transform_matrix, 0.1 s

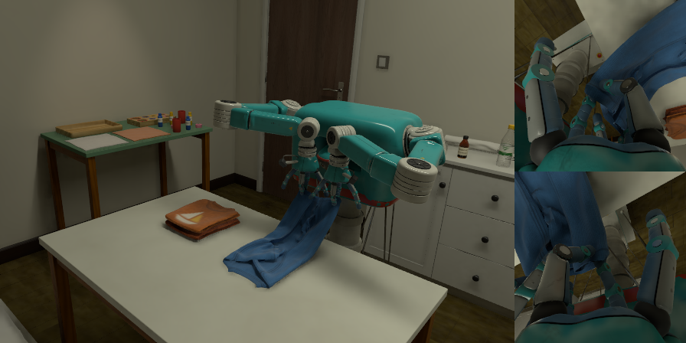R 250 -34 137, -1 0 -100, -95 -32 0, 0, tips 0 -18 122, 75 0 122, 0 -6 121, -76 0 122. L 259 93 138, 0 0 -100, 95 31 0, 1, tips 0 8 121, 76 0 122, 0 -7 121, -80 0 121. Base. Camera 1328 719 655, -70 -63 -33, -68 73 3
right matrix: 0.316 -0.949 -0.006 0.250 -0.949 -0.316 0.002 -0.034 -0.003 0.005 -1.000 0.137; gripper: 0.000; thumb: 0.000 -0.018 0.122; index: 0.075 0.000 0.122; middle: 0.000 -0.006 0.121; ring: -0.076 0.000 0.122
left matrix: -0.313 0.950 -0.004 0.259 0.950 0.313 0.004 0.093 0.005 -0.002 -1.000 0.138; gripper: 0.001; thumb: 0.000 0.008 0.121; index: 0.076 0.000 0.122; middle: 0.000 -0.007 0.121; ring: -0.080 0.000 0.121
base: 0.000 0.000 0.000

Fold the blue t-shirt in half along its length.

right matrix: 0.315 -0.949 -0.007 0.248 -0.949 -0.315 0.000 -0.035 -0.002 0.006 -1.000 0.153; thumb: 0.000 -0.004 0.114; index: 0.075 0.000 0.121; middle: 0.000 -0.026 0.105
left matrix: -0.314 0.950 -0.006 0.257 0.950 0.314 0.005 0.093 0.006 -0.004 -1.000 0.153; gripper: 0.000; thumb: 0.000 0.004 0.119; index: 0.075 0.000 0.122; middle: 0.000 0.001 0.117; ring: -0.084 0.000 0.118
